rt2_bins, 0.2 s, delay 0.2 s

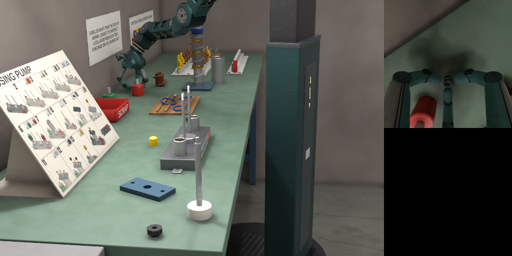R 591 -118 9, 6 -2 -100, -66 -75 -3, 26, tips 0 -21 136, 18 11 136, -19 11 137. Base. Camera -621 1630 477, 46 -84 -29, -88 -47 -3

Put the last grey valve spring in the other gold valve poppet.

0 128 128 128 128 128 128 225 128 132 128 125 127 128 131 125 128 128 128 128
